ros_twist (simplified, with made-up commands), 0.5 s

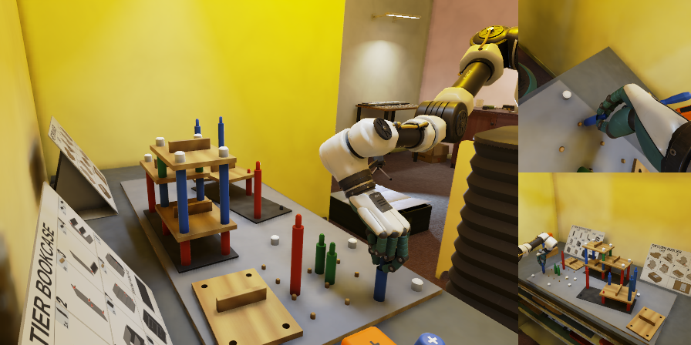R 588 -84 95, 0 0 -100, -3 100 0, 8, tips 15 33 124, 24 55 126, 6 59 126, -10 41 66, -22 39 60. Base. Camera 1134 235 450, -58 -76 -30, -80 61 1

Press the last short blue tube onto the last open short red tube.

twist: {linear: {x: 0.000, y: 0.000, z: 0.000}, angular: {x: 0.00, y: 0.00, z: 0.00}}
gripper: {position: 0.000}
thumb: {thumb_x: 0.002, thumb_y: 0.024, thumb_z: -0.008}
index: {index_x: -0.002, index_y: -0.010, index_z: -0.003}
middle: {middle_x: 0.000, middle_y: -0.011, middle_z: -0.006}
ring: {ring_x: 0.000, ring_y: 0.000, ring_z: -0.003}
little: {little_x: 0.001, little_y: -0.002, little_z: -0.003}
cmd_vel: {linear: {x: 0.000, y: 0.000}, angular: {z: 0.000}}
